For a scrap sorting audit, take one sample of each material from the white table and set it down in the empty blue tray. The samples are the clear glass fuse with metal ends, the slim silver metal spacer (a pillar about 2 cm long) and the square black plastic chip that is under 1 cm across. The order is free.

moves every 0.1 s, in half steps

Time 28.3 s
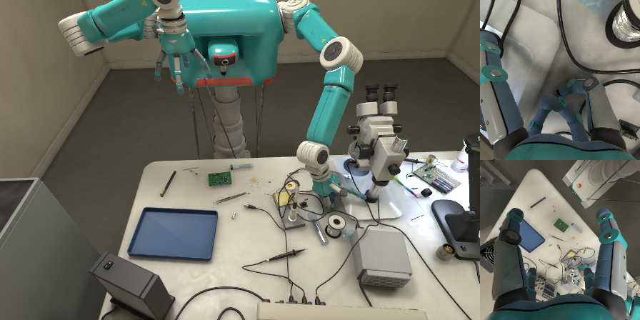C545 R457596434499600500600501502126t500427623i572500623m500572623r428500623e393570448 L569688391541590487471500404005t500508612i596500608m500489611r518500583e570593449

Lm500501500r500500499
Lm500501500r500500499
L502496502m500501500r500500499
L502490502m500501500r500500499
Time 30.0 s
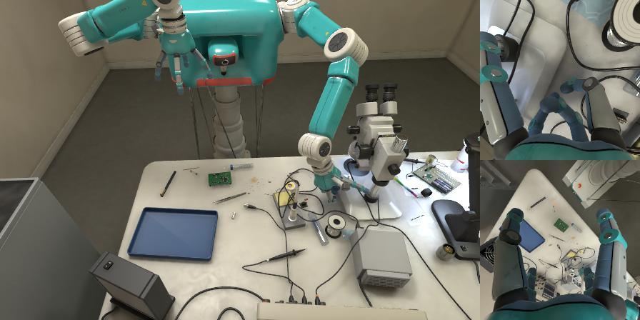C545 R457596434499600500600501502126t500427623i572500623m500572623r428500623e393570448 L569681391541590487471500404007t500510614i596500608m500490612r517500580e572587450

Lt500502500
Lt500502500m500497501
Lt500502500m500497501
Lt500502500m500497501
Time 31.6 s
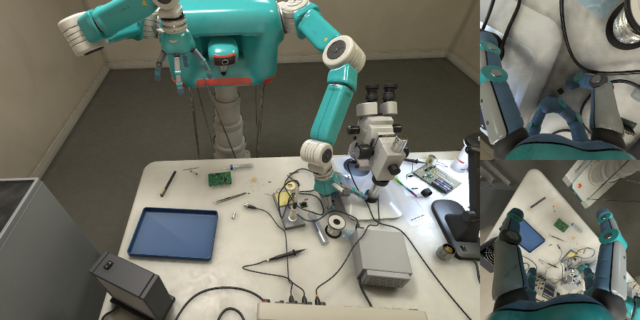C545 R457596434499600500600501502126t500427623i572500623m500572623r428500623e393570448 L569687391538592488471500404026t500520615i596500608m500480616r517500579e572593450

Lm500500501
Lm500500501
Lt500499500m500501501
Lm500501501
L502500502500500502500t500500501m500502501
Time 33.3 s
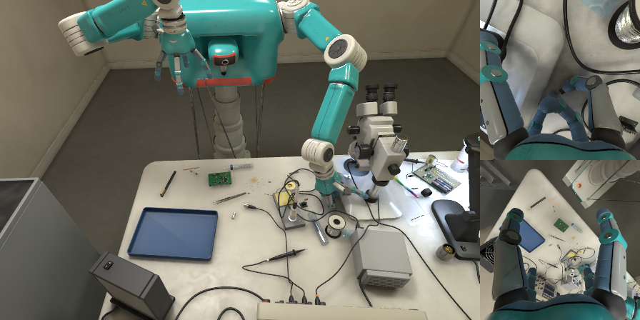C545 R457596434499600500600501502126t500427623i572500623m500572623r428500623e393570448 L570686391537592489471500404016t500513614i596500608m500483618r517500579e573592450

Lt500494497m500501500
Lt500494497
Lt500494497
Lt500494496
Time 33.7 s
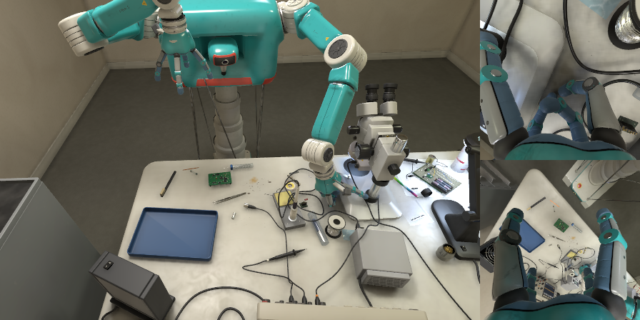C545 R457596434499600500600501502126t500427623i572500623m500572623r428500623e393570448 L570686391537592489471500404008t500506611i596500608m500484617r517500579e573592450

Lt500495496
Lt500495496
Lt500495496
L498488502t500495496
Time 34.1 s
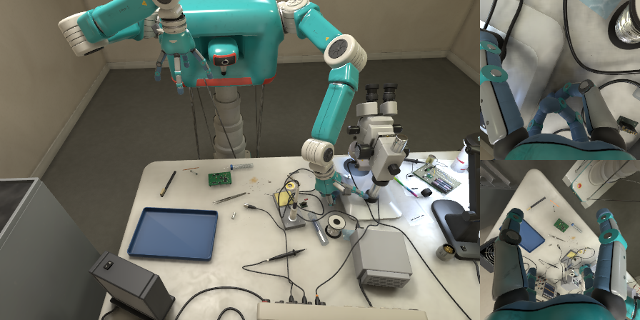C545 R457596434499600500600501502126t500427623i572500623m500572623r428500623e393570448 L570686391537592489471500404002t500499606i596500608m500484617r517500579e573592450

L493474503t500495496
L487460504t500495496
L481450505t500495496
L478446509t500496496
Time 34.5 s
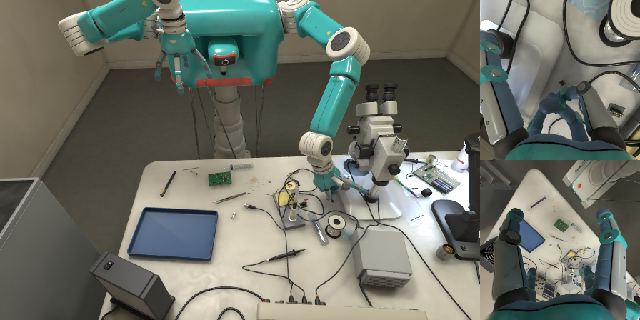C545 R457596434499600500600501502126t500427623i572500623m500572623r428500623e393570448 L567679392537592489471500404000t500494602i596500608m500484618r518500579e574586450

L476448509t500496497
L478454509t500496497
L483462508t500496498
L489476504t500496497
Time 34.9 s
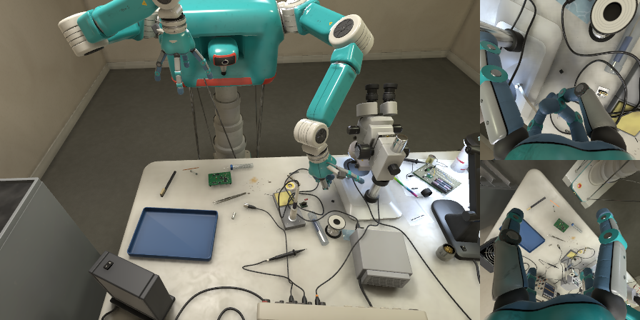C545 R457596434499600500600501502126t500427623i572500623m500572623r428500623e393570448 L563670394537592489471500404000t500491601i596500608m500484618r518500578e574579451

L496488501t500496495
Lt500496495
Lt500496495
Lt500498498m500504499r498500506
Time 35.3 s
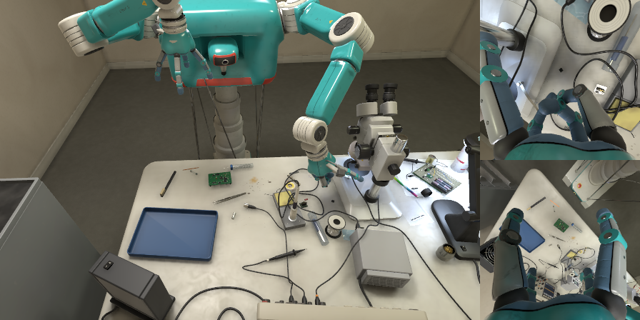C545 R457596434499600500600501502126t500427623i572500623m500572623r428500623e393570448 L562669394537592489471500404000t500489599i596500608m500484618r518500577e574578451

Lt500520511m500504493r463500545
L500498502t500524512m500500494r404500544
Lt500520508m500498495r393500532
Lt500509499
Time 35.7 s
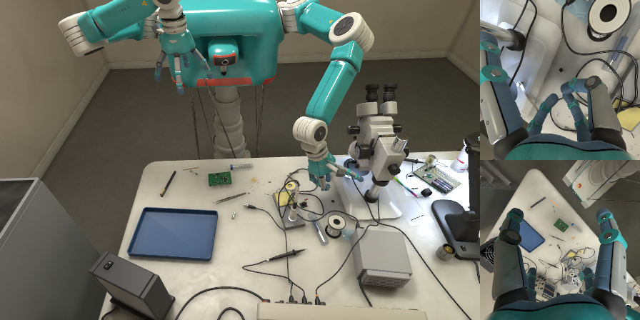C545 R457596434499600500600501502126t500427623i572500623m500572623r428500623e393570448 L562669394537592489471500404012t500511612i596500608m500486612r459500629e574578451

Lr452500484
Lr482500489
Lr491500493
Lr503500502
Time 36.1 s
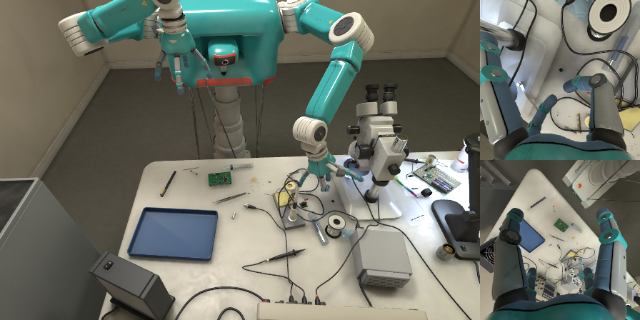C545 R457596434499600500600501502126t500427623i572500623m500572623r428500623e393570448 L562669394537592489471500404018t500516612i596500608m500485611r411500614e574578451

Lr515500509
Lr516500509
Lr516500508
Lr517500507
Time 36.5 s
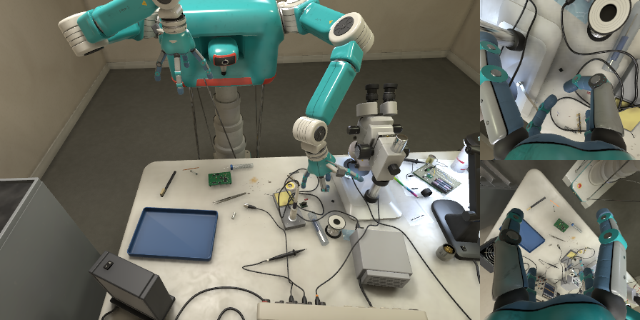C545 R457596434499600500600501502126t500427623i572500623m500572623r428500623e393570448 L562669394537592489471500404018t500516612i596500608m500485611r424500622e574578451

Lr517500506
Lr517500505
Lr518500504
Lr518500502
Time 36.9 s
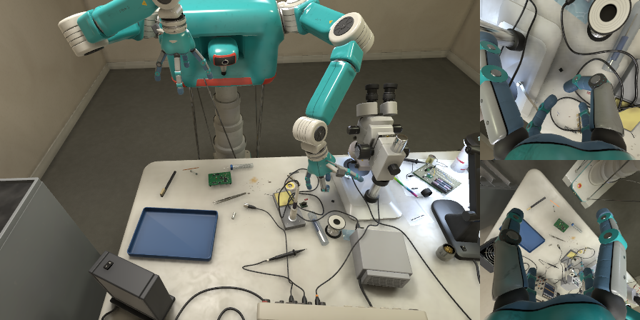C545 R457596434499600500600501502126t500427623i572500623m500572623r428500623e393570448 L562669394537592489471500404018t500516612i596500608m500485611r443500628e574578451

Lr518500501
Lr518500500
Lr518500499
Lr517500498
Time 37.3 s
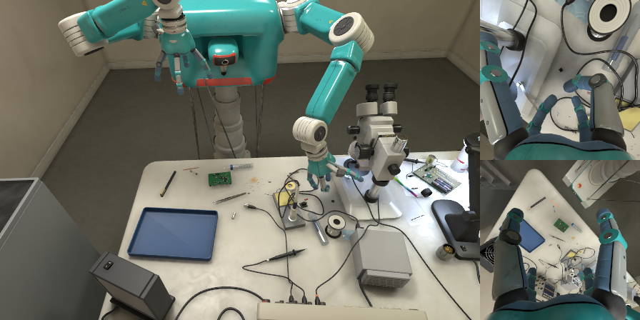C545 R457596434499600500600501502126t500427623i572500623m500572623r428500623e393570448 L562669394537592489471500404018t500516612i596500608m500485611r464500629e574578451

Lr505500499
L502502502r505500499
L504506501r505500499
L506512501r505500499
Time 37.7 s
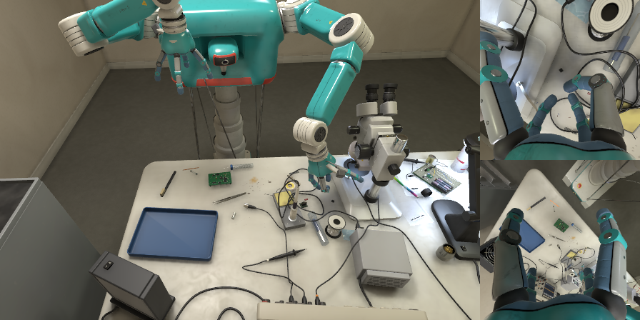C545 R457596434499600500600501502126t500427623i572500623m500572623r428500623e393570448 L563670394537592489471500404018t500516612i596500608m500485611r473500628e574579451

L508514501r505500499
L510516499498500498500r505500499
L510518499r505500499
L510522501r505500499
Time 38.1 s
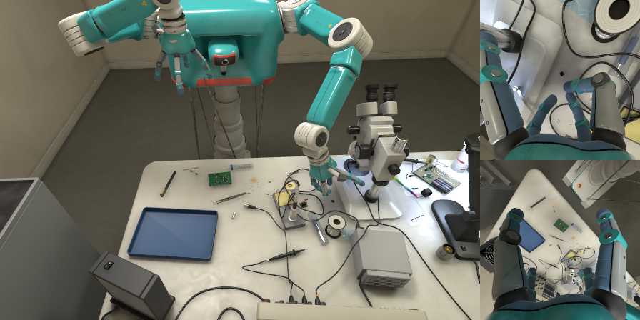C545 R457596434499600500600501502126t500427623i572500623m500572623r428500623e393570448 L564674393538592488471500404018t500516612i596500608m500485611r478500627e574582450

L512524500500500498500r505500499
L512524500r505500498
L512526500r505500498
L512524498r505500498
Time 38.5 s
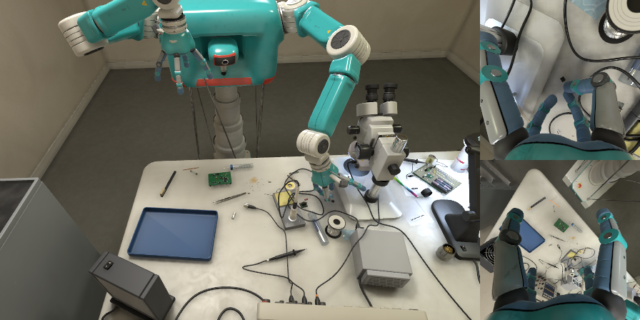C545 R457596434499600500600501502126t500427623i572500623m500572623r428500623e393570448 L567680393539591489471500404018t500516612i596500608m500485611r484500625e574587450

L510522499r505500498
L508518499r505500498
L506516499r505500498
L506514499r504500498
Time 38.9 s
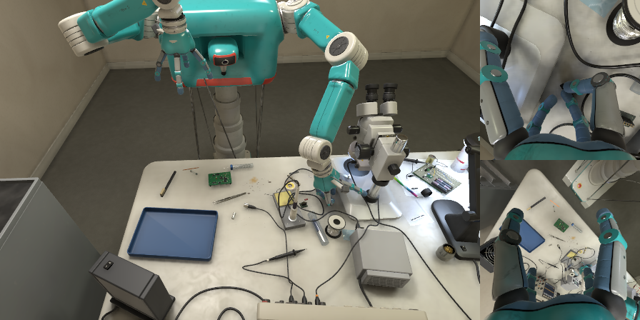C545 R457596434499600500600501502126t500427623i572500623m500572623r428500623e393570448 L569685392539591488471500404018t500516612i596500608m500485611r491500622e573591450

L504514501r504500498
L504514501r501500500
L504514501r498500502
Lr495500503
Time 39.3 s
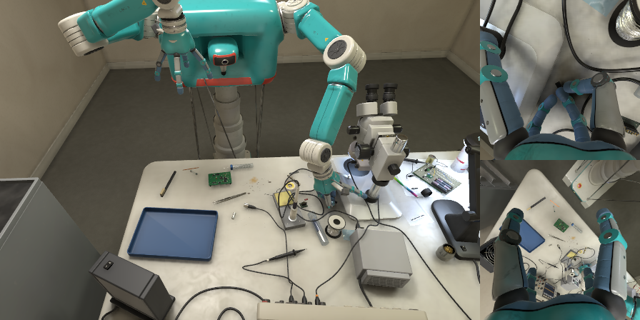C545 R457596434499600500600501502126t500427623i572500623m500572623r428500623e393570448 L569687392539591488471500404018t500516612i596500608m500485611r500500616e573593450

L504506503
hold
Lr496500503
hold
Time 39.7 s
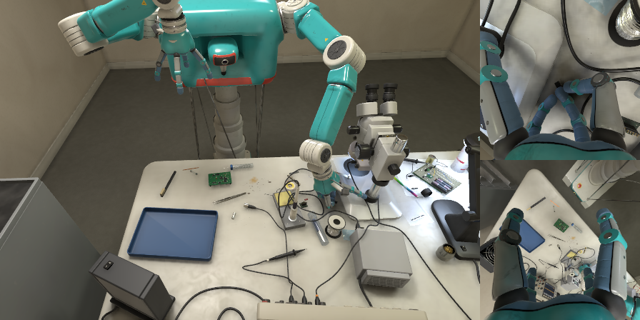C545 R457596434499600500600501502126t500427623i572500623m500572623r428500623e393570448 L569687392539591488471500404018t500516612i596500608m500485611r501500616e573593450

L504500503
L502492502
L498484502
L494480501
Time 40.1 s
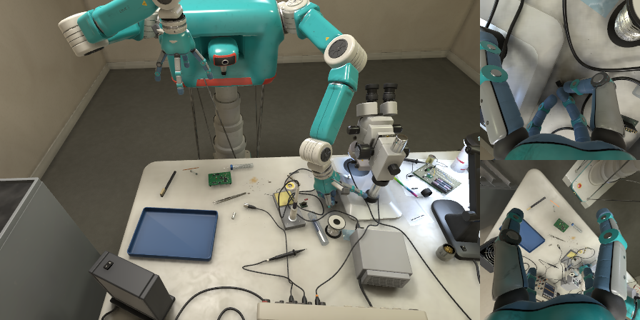C545 R457596433499600500600501502126t500427623i572500623m500572623r428500623e393570448 L569686392539591488471500404018t500516612i596500608m500485611r498500618e573592450

L496484501r498500501
hold
L500496502
hold
Lr508500496
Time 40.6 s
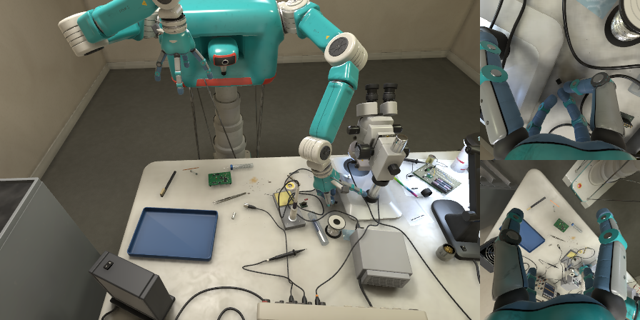C545 R457596434499600500600501502126t500427623i572500623m500572623r428500623e393570448 L569685392539591488471500404018t500516612i596500608m500485611r496500619e573591450

Lr513500490
Lr513500490
Lr512500489
Lr510500489
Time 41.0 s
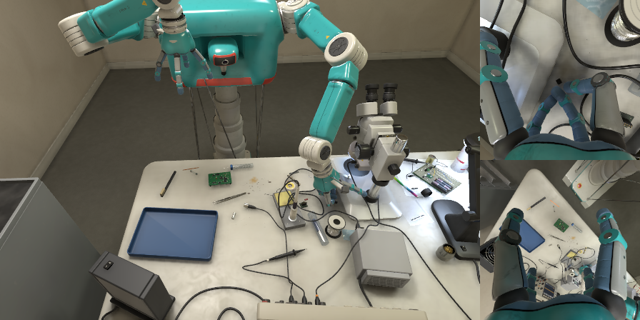C545 R457596434499600500600501502126t500427623i572500623m500572623r428500623e393570448 L569685392539591488471500404018t500516612i596500608m500485611r509500610e573591450

Lr508500490
Lr505500492
Lr503500493
Lr502500494
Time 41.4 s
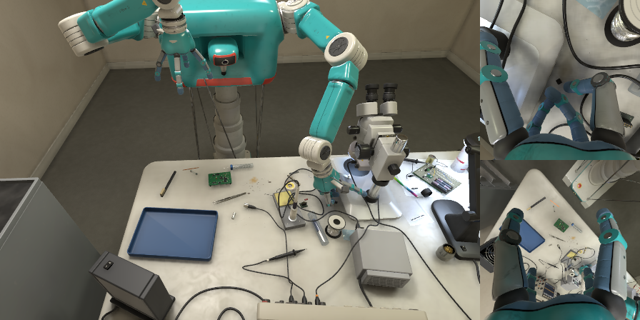C545 R457596434499600500600501502126t500427623i572500623m500572623r428500623e393570448 L569685392539591488471500404018t500516612i596500608m500485611r517500599e573591450

Lr501500494
Lr501500494
Lr501500494
Lr501500494
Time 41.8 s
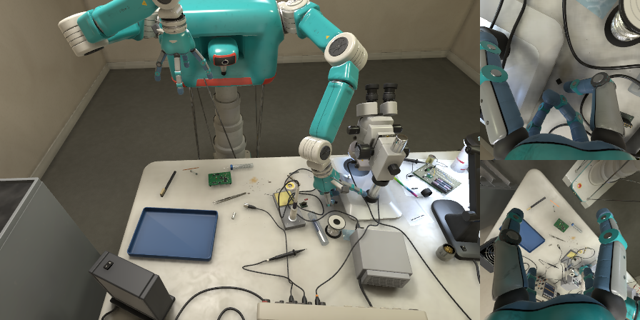C545 R457596434499600500600501502126t500427623i572500623m500572623r428500623e393570448 L569685392539591488471500404018t500516612i596500608m500485611r518500592e573591450

Lr500500494
L504498501498500500500r500500495
L506498499494496497500r500500495
L510500498493494495500r499500495e490498497
